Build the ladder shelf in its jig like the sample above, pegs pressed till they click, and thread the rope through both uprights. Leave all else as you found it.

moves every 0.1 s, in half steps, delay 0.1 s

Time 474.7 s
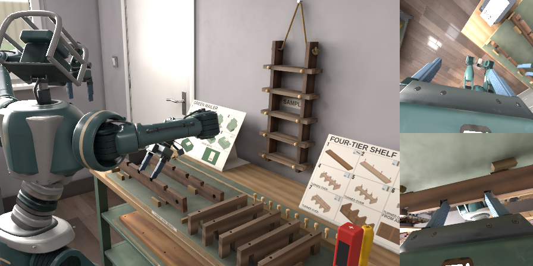C517 R447638570451579463560500420083e503576524 L368577634499600499588500452110e300534606

hold
hold
hold
R499510497503500499500
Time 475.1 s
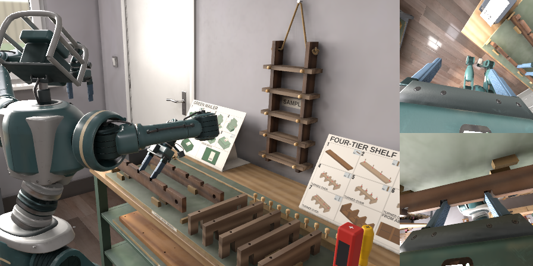C517 R447638570449577461560500420083e503576525 L368577634499600499588500452110e300534606

R499520495
R500524493501498498500
R499522497
R500522500500500500500
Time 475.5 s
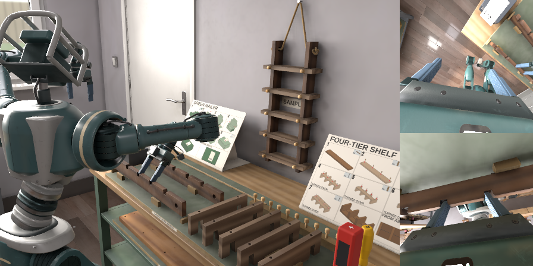C517 R447642569450578462561500421083e503578525 L368577634499600499588500452110e300534606

R500522500
R500512500
hold
hold
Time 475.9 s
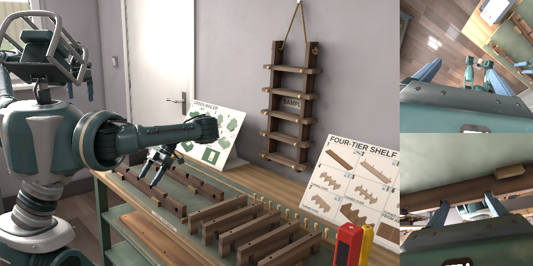C517 R447646569450577462561500421083e503580525 L368577634499600499588500452110e300534606

R500502500500500500510
R501500498500500500507
R499498497
hold
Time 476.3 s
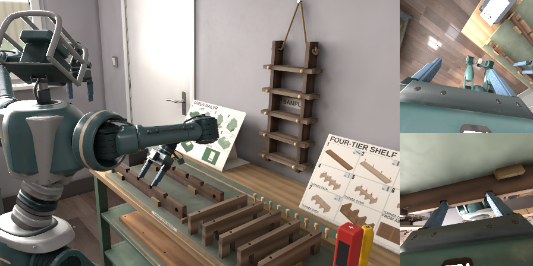C517 R447646569450577462561500421090e503580525 L368577634499600499588500452110e300534606

R500494500
R502490501
R505474503
R510458506
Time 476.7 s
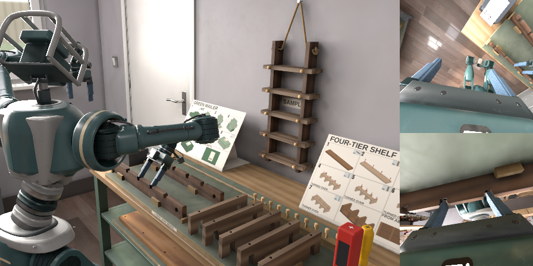C517 R447644569450577462561500421090e504578525 L368577634499600499588500452110e300534606

R523448504e504474486
R534448497501500498460e505472480
R545464482506500494460e511476458
R554482467510500487460
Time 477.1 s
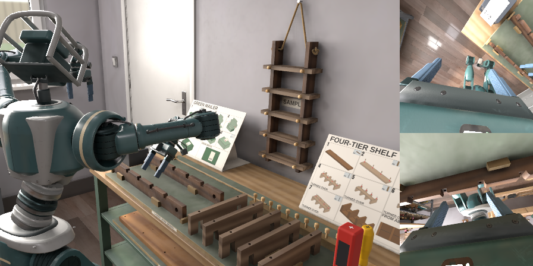C517 R453634569450578463561500421083e505573519 L368577634499600499588500452110e300534606

R569496450513500482460
R582502439516500477464
R588504433517500475500
R589504432517500475500
